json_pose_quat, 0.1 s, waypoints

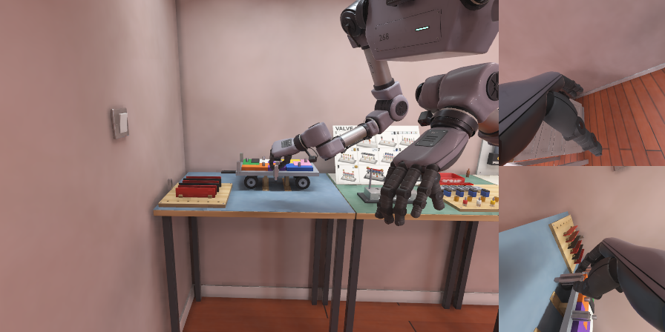R 261 -382 128, -5 -63 -77, 95 -28 17, 3, tips 14 33 124, 21 58 126, 5 44 63, -12 42 56, -28 40 51. L 340 301 222, -1 9 -100, -100 4 2, 96, tips 15 12 123, 26 -105 124, 5 -106 125, -16 -106 122, -40 -102 103. Base. Camera 766 635 415, -35 -90 -24, -93 36 0
{"right": {"position": [0.261, -0.382, 0.128], "rotation": [0.261, 0.770, 0.541, -0.214], "gripper": 0.003, "thumb": [0.014, 0.033, 0.124], "index": [0.021, 0.058, 0.126], "middle": [0.005, 0.044, 0.063], "ring": [-0.012, 0.042, 0.056], "little": [-0.028, 0.040, 0.051]}, "left": {"position": [0.340, 0.301, 0.222], "rotation": [0.027, -0.691, 0.721, 0.038], "gripper": 0.096, "thumb": [0.015, 0.012, 0.123], "index": [0.026, -0.105, 0.124], "middle": [0.005, -0.106, 0.125], "ring": [-0.016, -0.106, 0.122], "little": [-0.040, -0.102, 0.103]}, "base": [0.000, 0.000, 0.000]}

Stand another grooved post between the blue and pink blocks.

{"right": {"position": [0.261, -0.382, 0.129], "rotation": [0.266, 0.767, 0.543, -0.212], "gripper": 0.000, "thumb": [0.015, 0.042, 0.122], "index": [0.020, 0.049, 0.123], "little": [-0.027, 0.040, 0.051]}, "left": {"position": [0.341, 0.301, 0.222]}, "base": [-0.025, 0.011, 0.000]}
